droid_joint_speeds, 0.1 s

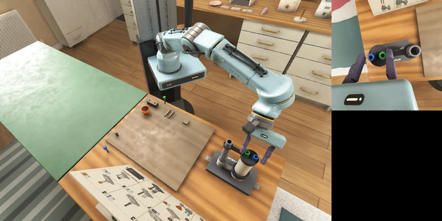R joints 1 58 29 47 -91 85 -120, 809 4 187, 39 -53 -75, -81 -59 0, 51. Torso joints 476. Camera 978 -270 701, -62 14 -77, 31 95 -8

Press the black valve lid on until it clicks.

[0.01, -0.01, 0.00, 0.02, 0.00, -0.01, 0.01, 0.29, -0.001]
